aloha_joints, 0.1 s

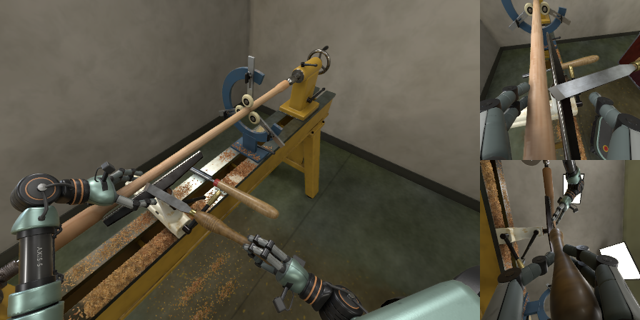R joints -45 8 119 -53 44 57, 342 -112 1116, 75 64 15, -9 -12 99, 12, tips 0 -15 143, 12 12 144, -12 16 146. L joints 22 11 96 -123 89 -149, 585 131 1136, 31 -72 -62, -93 -35 -6, 90, tips 0 54 146, 12 -53 146, -12 -53 147. Torso joints 896. Base. Head -17 46. Camera 132 -22 1659, 66 -21 -72, -29 -96 0
[0.379, 0.191, 1.671, -2.148, 1.560, -2.593, 0.72, 0.000, 0.054, 0.146, 0.012, -0.053, 0.146, -0.012, -0.053, 0.147, -0.779, 0.136, 2.073, -0.918, 0.764, 1.002, 0.09, 0.000, -0.015, 0.143, 0.012, 0.012, 0.144, -0.012, 0.016, 0.146, 0.896, 0.000, 0.000, 0.000, -0.299, 0.801]

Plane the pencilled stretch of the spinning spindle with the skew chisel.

[0.373, 0.184, 1.668, -2.143, 1.576, -2.584, 0.60, 0.000, 0.054, 0.146, 0.012, -0.052, 0.147, -0.012, -0.021, 0.145, -0.779, 0.135, 2.073, -0.917, 0.765, 1.000, 0.00, 0.000, 0.006, 0.133, 0.012, -0.002, 0.138, -0.012, -0.003, 0.138, 0.896, 0.000, 0.000, 0.000, -0.299, 0.800]
